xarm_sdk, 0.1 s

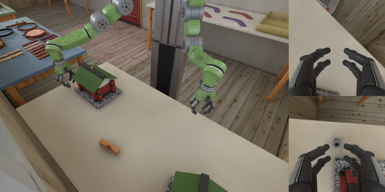R 527 -452 53, 0 0 -100, -100 8 0, 35, tips 18 -26 147, 18 25 147, -18 26 147, -18 -26 147. L 364 397 111, 0 0 -100, -49 87 0, 33, tips 19 25 146, 18 -24 147, -18 -25 147, -18 25 146. Base. Camera 993 434 756, -61 -37 -70, -52 86 0
right.set_servo_cartesian([527.2, -451.7, 53.1, -179.9, 0.2, -94.5])
right.set_gripper_position(239)
right.move_thumb(18.3, -26.0, 146.9)
right.move_index(18.4, 25.5, 146.7)
right.move_middle(-18.4, 25.7, 147.0)
right.move_ring(-18.4, -25.5, 146.6)
left.set_servo_cartesian([364.1, 397.0, 111.1, 180.0, 0.1, -150.4])
left.set_gripper_position(223)
left.move_thumb(18.6, 24.8, 146.4)
left.move_index(18.4, -24.3, 146.7)
left.move_middle(-18.4, -24.8, 146.5)
left.move_ring(-18.4, 24.6, 146.4)
base.move(0.0, 0.0, 0.0)

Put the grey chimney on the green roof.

right.set_servo_cartesian([526.8, -451.6, 35.9, -179.9, 0.2, -94.4])
right.set_gripper_position(241)
right.move_thumb(18.3, -26.2, 146.9)
right.move_index(18.4, 26.0, 146.6)
right.move_middle(-18.4, 25.7, 146.9)
right.move_ring(-18.4, -25.4, 146.6)
left.set_servo_cartesian([364.3, 396.9, 111.1, 180.0, 0.1, -150.4])
left.set_gripper_position(222)
left.move_thumb(18.6, 24.9, 146.5)
left.move_index(18.4, -23.9, 146.6)
left.move_middle(-18.4, -24.9, 146.5)
left.move_ring(-18.4, 24.0, 146.3)
base.move(0.1, 0.0, 0.0)
